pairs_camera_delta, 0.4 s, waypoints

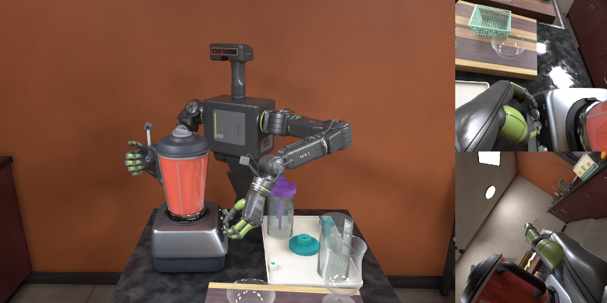R -246 17 1205, 62 7 -78, -78 17 -61, 0, tips 64 95 79, 23 80 105, 5 85 111, -13 79 106, -32 69 91. L 0 222 1102, -71 60 37, -16 -65 74, 22, tips 16 -29 124, 24 -66 125, 6 -67 125, -10 -43 56, -22 -42 51. Base. Camera 1604, -1 -95 -31

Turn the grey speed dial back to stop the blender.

R: position x=+1 y=+0 z=+1 rotation rx=-0.2 ry=+0.2 rz=+0.0 thumb thumb_x=+0 thumb_y=+0 thumb_z=+0 index index_x=+0 index_y=+0 index_z=+1 middle middle_x=+0 middle_y=+0 middle_z=+0 ring ring_x=+0 ring_y=+0 ring_z=+0 | L: position x=+0 y=+0 z=+0 rotation rx=-0.1 ry=-0.1 rz=-0.1 grip=-15 thumb thumb_x=+4 thumb_y=-21 thumb_z=-7 index index_x=-2 index_y=+11 index_z=-3 middle middle_x=+0 middle_y=+12 middle_z=-6 ring ring_x=+0 ring_y=+0 ring_z=+0 little little_x=+0 little_y=+0 little_z=+0 | base forward=+0 left=-1 turn_left=+0.0
